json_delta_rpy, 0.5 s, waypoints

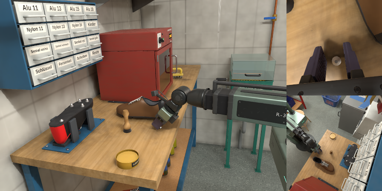R 594 -121 24, 59 -12 -80, -20 -98 0, 32. Base. Camera 339 727 474, 33 -88 -34, -94 -33 -6

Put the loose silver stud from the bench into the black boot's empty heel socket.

{"arm": {"position": {"x": 0.1, "y": -0.6, "z": -2.4}, "rotation": {"roll": 0.1, "pitch": 1.3, "yaw": 0.0}, "grip": 0.00}}
